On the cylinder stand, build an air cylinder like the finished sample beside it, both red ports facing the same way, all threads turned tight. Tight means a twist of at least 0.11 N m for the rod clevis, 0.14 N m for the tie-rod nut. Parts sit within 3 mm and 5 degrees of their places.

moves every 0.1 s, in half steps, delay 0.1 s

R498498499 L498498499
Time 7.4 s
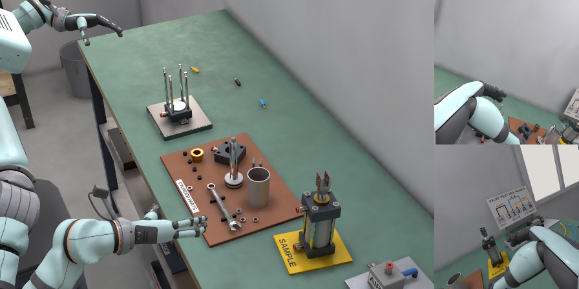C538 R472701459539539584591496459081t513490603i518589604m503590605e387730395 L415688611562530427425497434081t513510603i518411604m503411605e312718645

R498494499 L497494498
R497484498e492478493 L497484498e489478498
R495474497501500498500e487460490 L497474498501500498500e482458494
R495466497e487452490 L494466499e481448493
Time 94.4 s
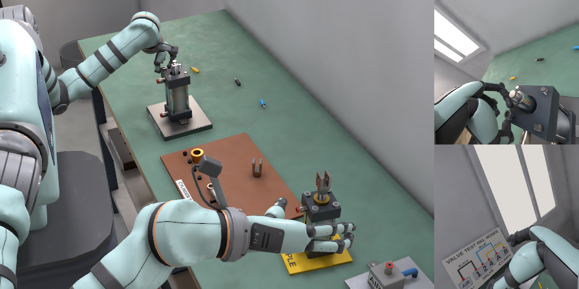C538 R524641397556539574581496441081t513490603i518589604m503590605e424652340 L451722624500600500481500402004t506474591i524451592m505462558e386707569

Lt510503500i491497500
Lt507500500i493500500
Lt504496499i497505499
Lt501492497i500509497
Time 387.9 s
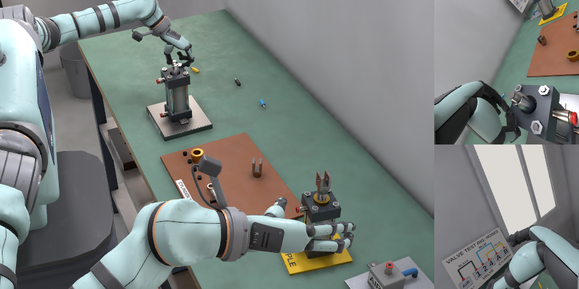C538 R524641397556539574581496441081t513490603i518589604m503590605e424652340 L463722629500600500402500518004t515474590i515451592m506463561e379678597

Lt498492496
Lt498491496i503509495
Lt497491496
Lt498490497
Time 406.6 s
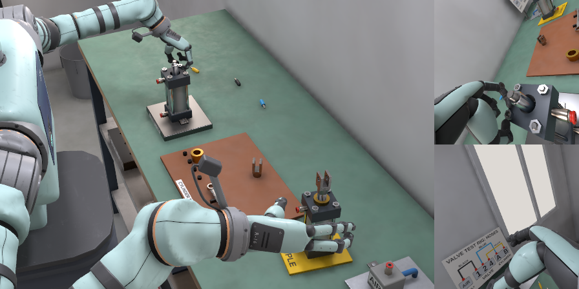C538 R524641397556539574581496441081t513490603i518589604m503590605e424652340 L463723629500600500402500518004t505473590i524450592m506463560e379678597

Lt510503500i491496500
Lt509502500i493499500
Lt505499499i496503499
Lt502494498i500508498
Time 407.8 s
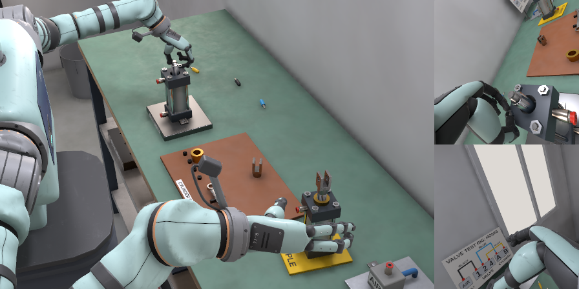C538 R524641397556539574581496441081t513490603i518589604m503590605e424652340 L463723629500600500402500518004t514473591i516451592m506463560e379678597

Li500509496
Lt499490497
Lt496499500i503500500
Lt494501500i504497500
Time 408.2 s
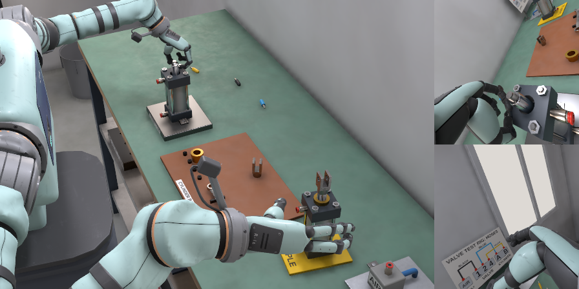C538 R524641397556539574581496441081t513490603i518589604m503590605e424652340 L462723628500600500402500518000t510471591i521454592m506463560e379678596

Lt494502500i504496500
Lt498503500i501495500
Lt504503500i496495500
Lt509503500i492496500
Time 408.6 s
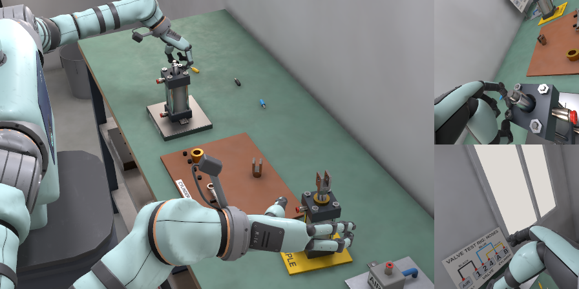C538 R524641397556539574581496441081t513490603i518589604m503590605e424652340 L463723629500600500402500518005t505473590i524449592m506463560e379678597

Lt510503500i491497500
Lt507500499i495501499
Lt503496498i498506498
Lt501491497i501510497
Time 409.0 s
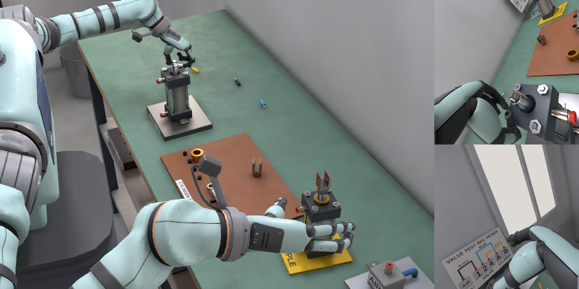C538 R524641397556539574581496441081t513490603i518589604m503590605e424652340 L462723629500600500402500518008t515475590i515447592m506463560e379678597

Lt499491497i502510497
Lt498493498
hold
Lt498492497
Lt497492497i501508497
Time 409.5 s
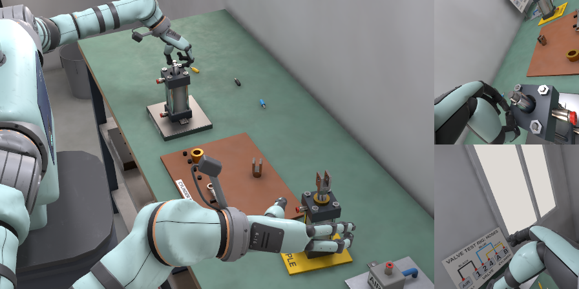C538 R524641397556539574581496441081t513490603i518589604m503590605e424652340 L463723629500600500402500518003t515473590i516451592m506463560e379678597

Lt497491497i502508497
Lt497491497
Li502509496
Lt497490496
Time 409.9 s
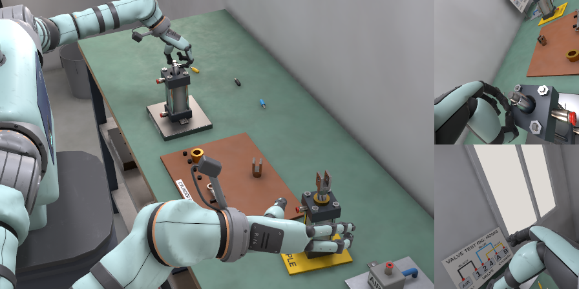C538 R524641397556539574581496441081t513490603i518589604m503590605e424652340 L462722628500600500402500518003t513472591i518451592m506463560e379678597

Lt494498499i502502499
Lt493501499i503497500
Lt493503500i504495501
Lt497503500i503495500
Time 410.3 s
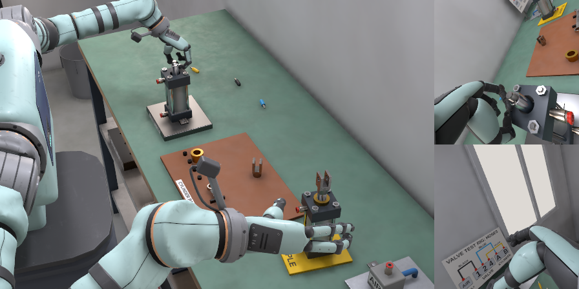C538 R524641397556539574581496441081t513490603i518589604m503590605e424652340 L462722628500600500402500518000t509471590i521455591m506463560e379678596

Lt502503500i498495500
Lt508503500i493495500
Lt510503500i490497500
Lt508501500i493499500
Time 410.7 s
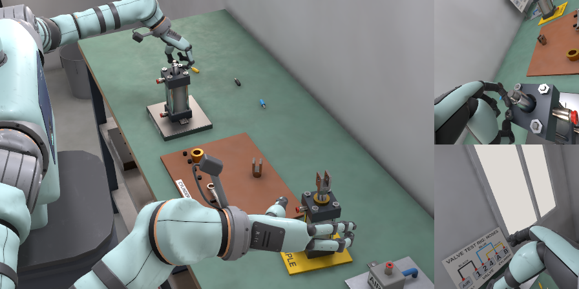C538 R525641397556539574581496441081t513490603i518589604m503590605e424652340 L463723629500600500402500518007t508474590i522447592m506463560e379678597

Lt504497499i497504499
Lt502493498i501509498
Lt501491497i502511497
Lt499493498
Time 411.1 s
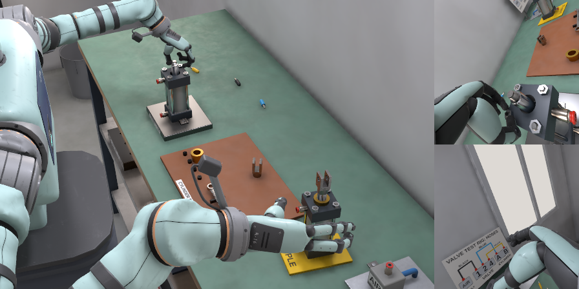C538 R524641397556539574581496441081t513490603i518589604m503590605e424652340 L462723629500600500402500518006t515474590i515448591m506463560e379678597

Lt498493498
hold
Lt497492497i501507496
Li502508496
Lt497491496
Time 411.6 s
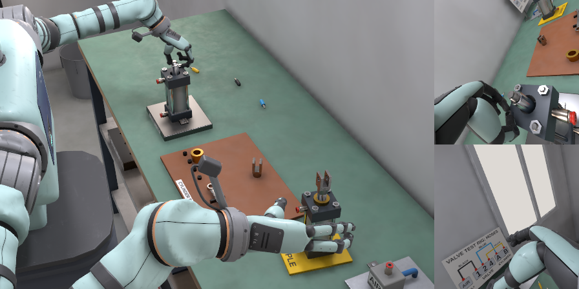C538 R524641397556539574581496441081t513490603i518589604m503590605e424652340 L462723628500600500402500518003t514472590i516451592m506463560e379678597

hold
Lt497490496i501509496
Lt497490497
Lt498493498i500506497
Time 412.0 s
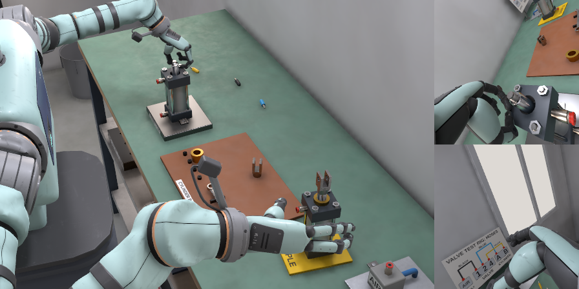C538 R524641397556539574581496441081t513490603i518589604m503590605e424652340 L462723628500600500402500518001t512472590i521454592m506463560e379678597

Lt495499499i501499500
Lt493503500i503494501
hold
Lt499504500i500494501
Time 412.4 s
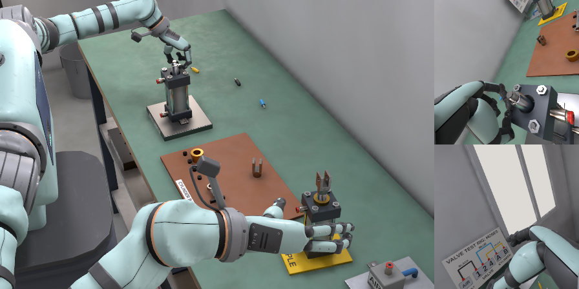C538 R524641397556539574581496441081t513490603i518589604m503590605e424652340 L462723628500600500402500518000t508471590i522454591m506463560e379678597

Lt505504500i495495500
Lt509503500i492496500
Lt499500500i501500500
Lt500500501i500499500m500500501
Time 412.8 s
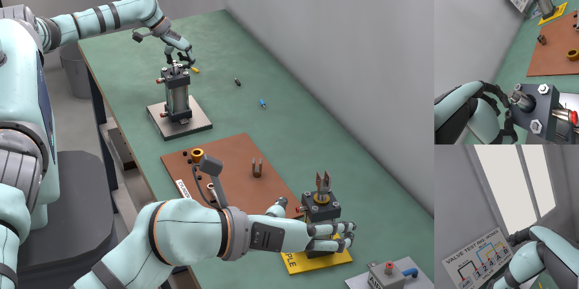C538 R524641397556539574581496441081t513490603i518589604m503590605e424652340 L463723629500600500402500518008t511476590i518446592m506463560e379678597

Lt503502500i497498500m499501502
hold
L500498500500498500500i496498500
L500498500500496500500
